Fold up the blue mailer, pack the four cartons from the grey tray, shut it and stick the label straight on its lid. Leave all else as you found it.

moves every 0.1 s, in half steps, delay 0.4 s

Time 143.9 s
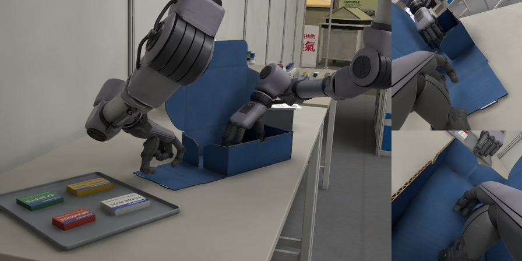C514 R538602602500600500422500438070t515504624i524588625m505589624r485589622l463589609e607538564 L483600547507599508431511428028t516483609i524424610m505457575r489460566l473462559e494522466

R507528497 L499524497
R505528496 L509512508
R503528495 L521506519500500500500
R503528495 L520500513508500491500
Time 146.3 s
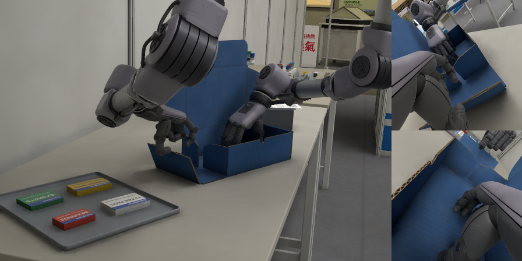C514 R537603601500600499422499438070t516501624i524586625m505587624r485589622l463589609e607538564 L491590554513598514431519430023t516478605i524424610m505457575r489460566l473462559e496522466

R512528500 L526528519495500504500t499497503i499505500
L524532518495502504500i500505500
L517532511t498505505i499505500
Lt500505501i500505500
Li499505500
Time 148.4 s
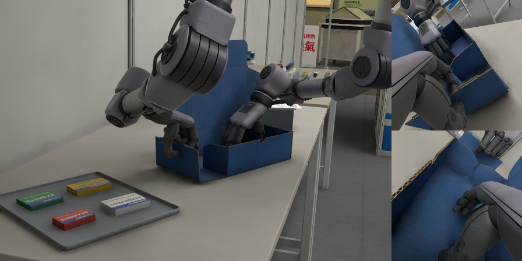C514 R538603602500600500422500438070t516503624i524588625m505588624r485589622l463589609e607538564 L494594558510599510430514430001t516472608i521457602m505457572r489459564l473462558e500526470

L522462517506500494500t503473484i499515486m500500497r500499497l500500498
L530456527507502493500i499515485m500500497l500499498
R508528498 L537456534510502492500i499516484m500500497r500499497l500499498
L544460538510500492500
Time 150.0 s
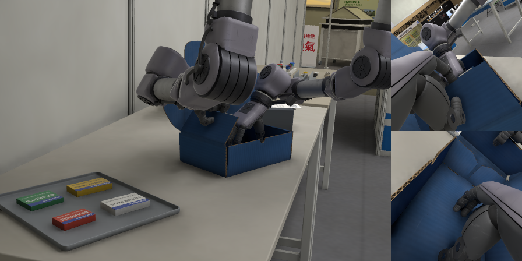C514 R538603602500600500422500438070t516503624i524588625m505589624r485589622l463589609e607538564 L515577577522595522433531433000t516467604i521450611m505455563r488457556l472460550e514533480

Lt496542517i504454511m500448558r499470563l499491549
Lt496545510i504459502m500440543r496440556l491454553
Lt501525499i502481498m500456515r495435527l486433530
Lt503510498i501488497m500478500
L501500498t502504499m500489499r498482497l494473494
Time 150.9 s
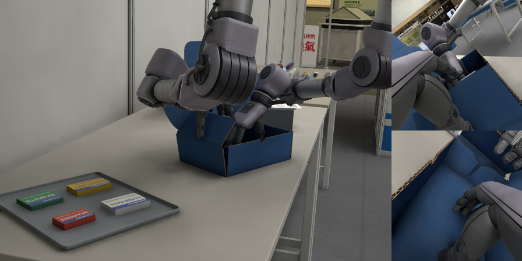C514 R538603602500600500422500438070t516503624i524588625m505589624r485589622l463589609e607538564 L515577577522595522433531433094t513510624i525400626m505401626r485403624l464414609e514533480

L510462507
L514442512t502497501
L516436513t501498501
L512448510
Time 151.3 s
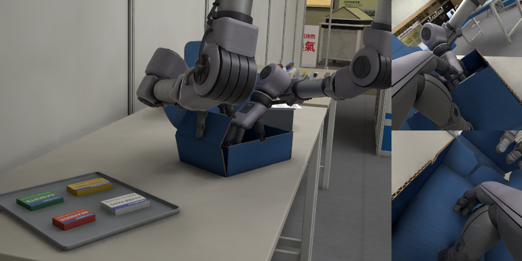C514 R538603602500600500422500438070t516503624i524588625m505589624r485589622l463589609e607538564 L515577577522595522433531433096t514514622i526395625m505394625r484393622l460398603e514533480

L507474504
Lt499499500
L501500498500500500500
hold
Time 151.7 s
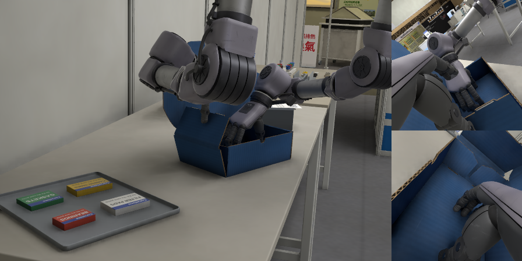C514 R538603602500600500422500438070t516503624i524588625m505589624r485589622l463589609e607538564 L517566579522595522433531433096t516512623i526395625m505394625r484393622l461399604e513533481

hold
L470504473501500498500t499493502i500503501m500503500r500503500l501503502
L437506447502500497500t499490502i499507501m500507500r501507500l501506503
L423508435t499497501i499510501m500510500r501510500l502508504
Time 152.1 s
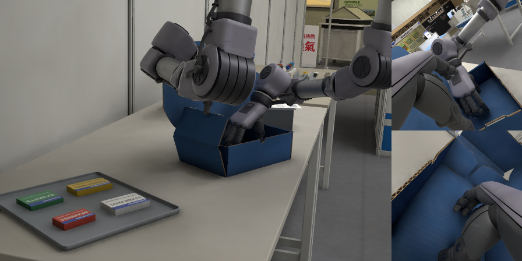C514 R538603602500600500422500438070t516503624i524588625m505589624r485589622l463589609e607538564 L518563580522595522433531433096t516512623i526395625m505394625r484393622l461399604e513533481

L426508437504498498500t500501500i499509500m500511500r501511499l502509504
L426508437504498498500m500511500r501511500l502509503
L428510438502500497500i500505499m500511500r501510500l502509502
L428514438i499507499m500505500r500505500l501504501
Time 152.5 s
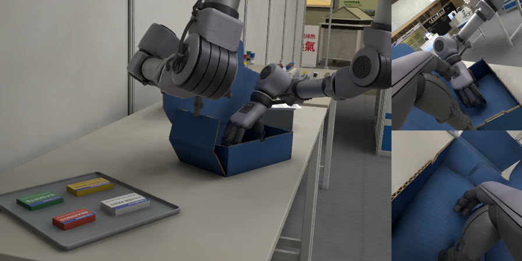C514 R538603602500600500422499438070t516503624i524588625m505588624r485589622l463589609e607538564 L509563573523594523433533433091t515506624i525401627m505398625r484398622l461403606e505529475

L433520442503500499500i499508500m500505500r500505500l501503500
L447546453i500503500m500504500r500504500
L466574471500498500500t500498501m500501500
L487588487t500487503i500505500m500502500
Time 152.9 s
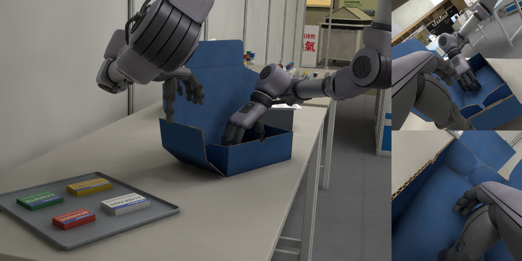C514 R538603602500600500422499438070t516503624i524588625m505589624r485589622l463589609e607538564 L493565560526593526435536434082t515508624i524410626m505412625r486412622l464415610e488516461

L500586500501500498500t500498500i500501500l500499500
L523556520508500491500t500497500i500501500
L544520538518500483500t500499498i500499500
L554504549521500478500t500493499
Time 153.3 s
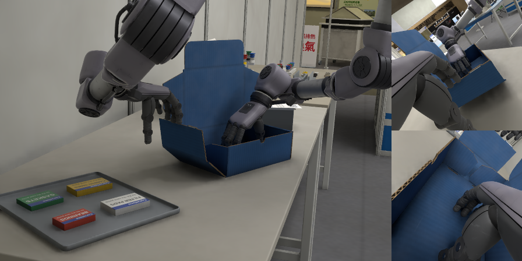C514 R538603602500600500422500438070t516503624i524588625m505589624r485589622l463589609e607538564 L483576551526593527435538434078t515508624i524415626m505415625r486416622l464417610e485512459

L555502551520500480500t500491499
L554498549512500489500t500490500
L551496546501500498500t500485500i499508499m500504499
L548494543489500510500t501472497i499515498m500508499
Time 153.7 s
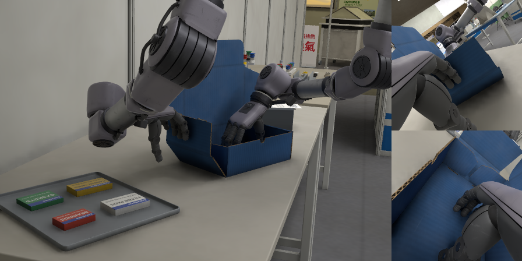C514 R538603602500600500422500438070t516503624i524588625m505589624r485589622l463589609e607538564 L490586557535587536440550438069t515501625i524417626m505417625r486416622l464416610e495523468

L547496541481500518500t500499500i500499500m500499500
L541502536479500522500t500508500i501491501
L536510533479500522500i501484502
L529510526479500522500i501491500
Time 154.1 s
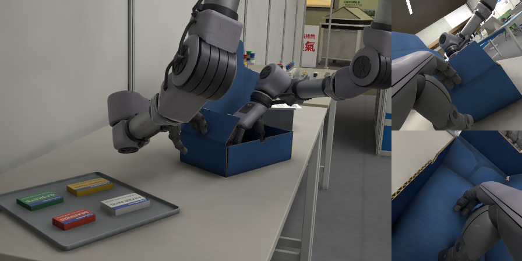C514 R538603602500600500422500438070t516503624i524588625m505588624r485589622l463589609e607538564 L502585568540582541443557441052t515487625i523421625m505419625r486416622l464416610e505530476

L520506518480500520500t500502500i500498500
L510504507487500513500i500502500
Lm500500501
Li500503500
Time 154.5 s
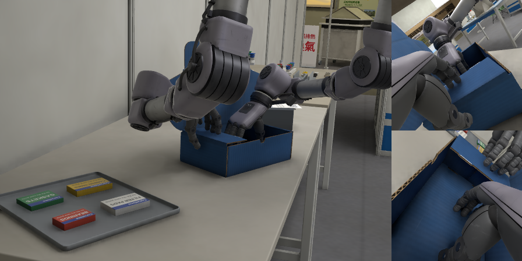C514 R538603602500600500422500438070t516503624i524588625m505588624r485589622l463589609e607538564 L509586576526593526435537434058t515489624i524415626m505417625r486416622l464416610e511533480

L501502498
L501504498499500502500t500498500i500501500m500502500r500502500
L499510502497500512500t500495500i500504500m500505500r500505500l501504500
L499520502497500522500i500505500m500505500
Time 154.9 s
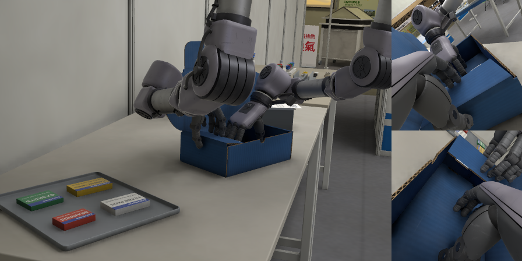C514 R538603602500600500422500438070t516503624i524588625m505589624r485589622l463589609e607538564 L511587578518596519432526431059t515490624i524416626m505416625r486416622l464416610e513534483

L500524500501500527500t499500500m500505500r500505500
L501524496506498528500t500499500i500500499m500501500r500505500l501503500
L500522493510498525500t500493500i500503500m500501500l501504500
L500520488512498525500t501492500i500503500m500501500l501504500
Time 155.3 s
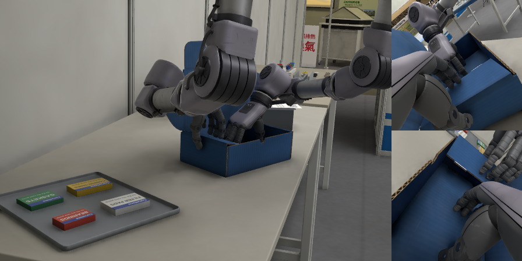C514 R538603602500600500422500438070t516503624i524588625m505589624r485589622l463589609e607538564 L511588578515597518432523431056t515489624i524418626m505417625r486418622l464417610e514534483

L502518489516498523500t501493499i500504500m500502499r500502500l501504500
L501518491518500519500t500494499i500505500m500504499r500504500l501505500
L499518490521502516500t500495499r500504500
L498516489521504511500i500504500m500503500r500504500
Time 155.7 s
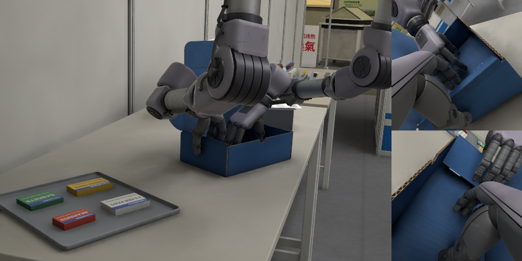C514 R538603602500600500422500438070t516503624i524588625m505589624r485589622l463589609e607538564 L510593577493597523428511431048t515484624i523421625m505421626r487424622l466423610e520533480

L498516489522504507500t500495500i500504500m500503500r500503500l501503500
L496516488519504503500t501494499i500504499m500503500
L495514490514506500500t501494499i500505499m500503500r500502500l501503500
L495510492508504498500t501493499i499506499m500504500r500503500l501503500
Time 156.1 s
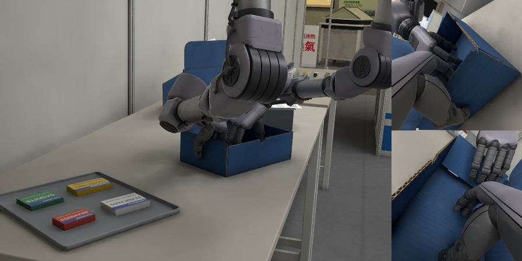C514 R538603602500600500422500438070t516503624i524588625m505589624r485589622l463589609e607538564 L509596576480591537427511433038t515478624i523426625m505425625r487428622l467428610e526531475

L497508493506502499500t500494499i499507499
L497508493t500494499i499509499m500503500r500502500
Lt501493498i499510498m500504499r500502500l500502500
Lt501492498i499511498m500505499r500503500
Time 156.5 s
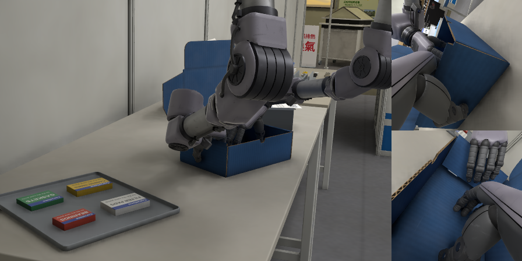C514 R538603602500600500422500438070t516503624i524588625m505589624r485589622l463589609e607538564 L508598575480585549424519438030t516472623i523427625m505428625r487431622l467431610e528530473

L501502496t501491498i499511498m500505499
L501500496t502490498i499511498r500504499l500501500
L499498497t502489497i499512498m500505499r500504499l500502500
L499498497t502487496i499513497m500506498r500504498
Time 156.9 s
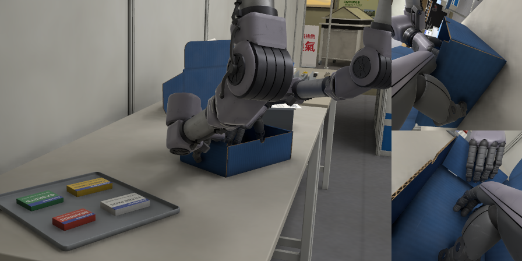C514 R538603602500600500422500438070t516503624i524588625m505589624r485589622l463589609e607538564 L508599575481584551424520438025t515469622i523429625m505430625r487433622l468433610e528530473

L499498497t502485496l500502500
Lt502484495i499514496m500506498r500504499
Lt503483494i499514496m500506498r500503499
Lt503481494i499515496m500507498l500501500
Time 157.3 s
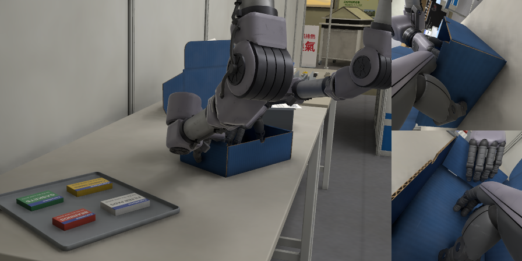C514 R538603602500600500422500438070t516503624i524588625m505589624r485589622l463589609e607538564 L508599575481584551424520438022t515468623i522431625m505432625r488435622l468435610e528530473

hold
Lt503479493i499516496m500507498r500503499l500501500
Lt503478491i499517495m500508497l500502500
Lt504476491i499518495m500509497
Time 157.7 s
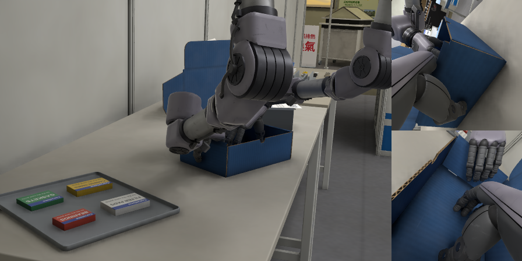C514 R538603602500600500422500438070t516503624i524588625m505589624r485589622l463589609e607538564 L508599574481584550424519438020t515468623i522432625m505433625r488435622l468436610e528530472

hold
Lt504475490i499518494m500509497r500504499
L501496498t505474489
L501494498t505473488i499518493l500501499
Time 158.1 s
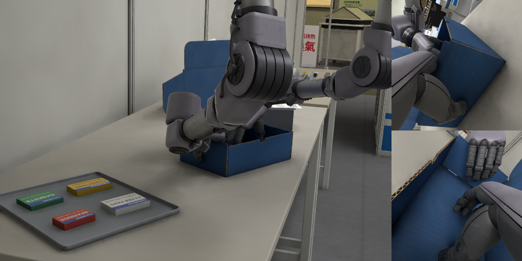C514 R538603602500600500422500438070t516503624i524588625m505589624r485589622l463589609e607538564 L508599574481584550424519438018t515467623i522433625m505434625r488436621l469438610e528530472

Lt505472487i499519493m500509496
Lt505471487
Lt505470486m500509496r500504499l500501500
Lt505469486i498520493m500510496l500501500
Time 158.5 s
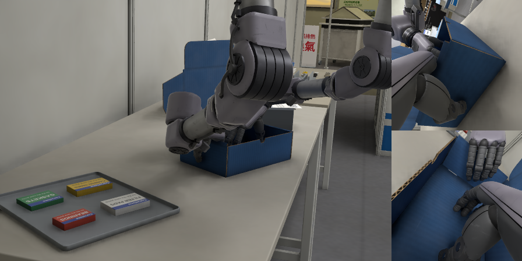C514 R538603602500600500422500438070t516503624i524588625m505589624r485589622l463589609e607538564 L508599574481584550424519438017t515467623i522435626m505436625r488437621l469438610e528530472

L499494497t506468485l500501500
L497494498t506467484i498520492r500504499l500502500
L497492498
L497492498
